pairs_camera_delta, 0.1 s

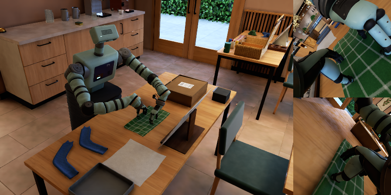R -38 126 1674, -2 86 50, 59 -40 70, 55, tips 12 6 104, 18 73 105, 4 74 106. L 50 158 1624, -3 87 49, 53 -40 74, 56, tips 13 -5 104, 18 -74 106, 3 -73 105. Base. Camera 968, 2 -87 -50

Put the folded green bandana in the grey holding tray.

R: position x=+0 y=+7 z=+4 rotation rx=+0.0 ry=+0.0 rz=+0.0 grip=+1 thumb thumb_x=+0 thumb_y=+1 thumb_z=+0 index index_x=+0 index_y=+0 index_z=+0 middle middle_x=+0 middle_y=+0 middle_z=+0 | L: position x=-1 y=+7 z=+3 grip=-1 thumb thumb_x=+0 thumb_y=+0 thumb_z=+0 index index_x=+0 index_y=+0 index_z=+0 middle middle_x=+0 middle_y=+0 middle_z=+0 | base forward=+0 left=+0 turn_left=+0.0
